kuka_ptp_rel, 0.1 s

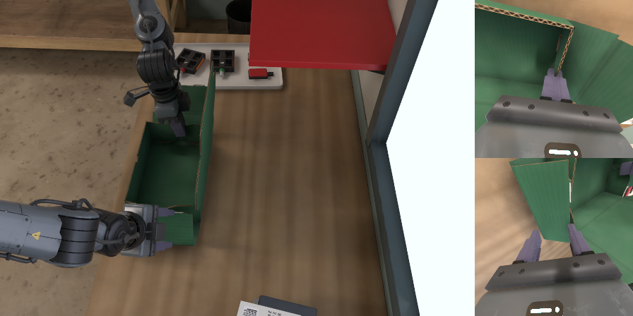R joints 0 48 -45 85 -30 -2 81, 336 -233 87, 26 56 -79, -8 82 56, 54. L joints 7 22 -64 86 -16 -64 86, 290 72 50, 17 1 -98, -10 100 0, 2. Torso joints 742. Base. Camera 568 -713 937, -11 63 -77, 99 17 0

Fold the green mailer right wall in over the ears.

R: PTP_REL {A1 -0.06, A2 -0.05, A3 -0.02, A4 -0.02, A5 0.06, A6 -0.01, A7 -0.04}
R: GRIP(54.5)
L: GRIP(0.0)
